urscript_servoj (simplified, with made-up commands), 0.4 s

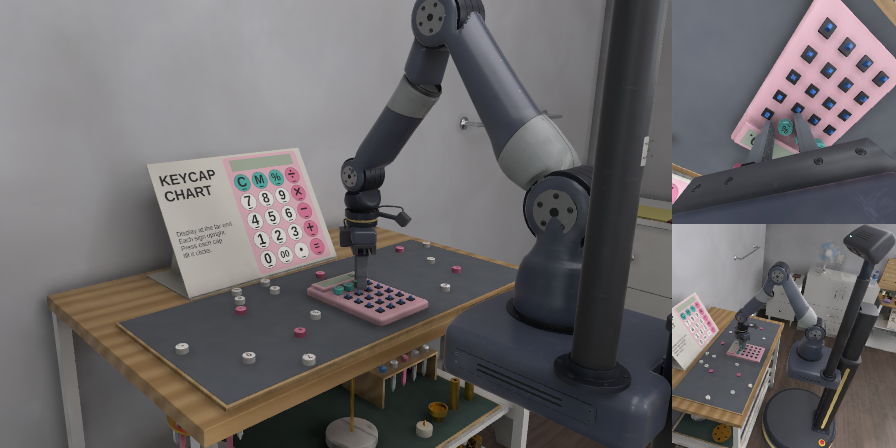R joints -2 46 96 0 38 130, 485 18 42, 0 0 -100, -79 62 0, 30. Torso joints 520. Base. Camera -334 840 474, 71 -65 -26, -67 -74 1
servoj([-0.0388, 0.8041, 1.6729, 0.0054, 0.6663, 2.2704])
rq_move(186)
set_torso([0.520])
set_base([0.000, 0.000, 0.0000])

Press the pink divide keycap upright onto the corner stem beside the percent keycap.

servoj([-0.0401, 0.7876, 1.6713, 0.0028, 0.6839, 2.2738])
rq_move(195)
